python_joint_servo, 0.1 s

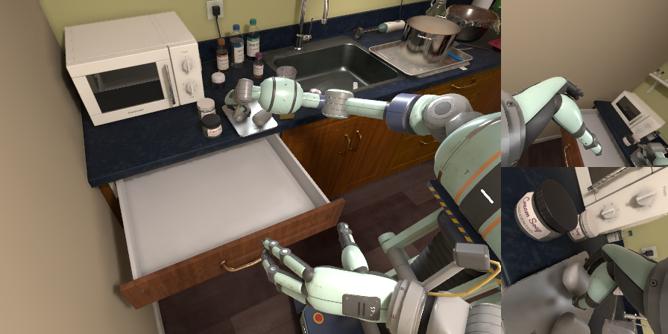R joints 45 56 -26 67 14 -89 28, 531 -694 205, -40 -33 -85, 66 -75 -2, 57, tips 15 10 124, 20 83 125, 4 82 126, -13 78 121. L joints 69 47 -36 123 70 -64 99, 523 80 535, 9 -91 -40, -99 -11 2, 96, tips 15 12 123, 21 -106 124, 4 -106 125, -13 -107 122. Torso joints 427. Camera 638 284 920, -10 -68 -73, -99 14 0
right.servo_j([0.793, 0.971, -0.458, 1.175, 0.239, -1.562, 0.491])
right.gripper.move(0.057)
right.move_thumb(0.015, 0.010, 0.124)
right.move_index(0.020, 0.083, 0.125)
right.move_middle(0.004, 0.082, 0.126)
right.move_ring(-0.013, 0.078, 0.121)
left.servo_j([1.212, 0.829, -0.629, 2.142, 1.226, -1.118, 1.729])
left.gripper.move(0.096)
left.move_thumb(0.015, 0.012, 0.123)
left.move_index(0.021, -0.106, 0.124)
left.move_middle(0.004, -0.106, 0.125)
left.move_ring(-0.013, -0.107, 0.122)
torso.move(0.427)

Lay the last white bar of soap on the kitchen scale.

right.servo_j([0.834, 0.982, -0.451, 1.207, 0.243, -1.620, 0.458])
right.gripper.move(0.068)
right.move_thumb(0.015, 0.005, 0.125)
right.move_index(0.021, 0.088, 0.125)
right.move_middle(0.004, 0.087, 0.126)
right.move_ring(-0.013, 0.087, 0.121)
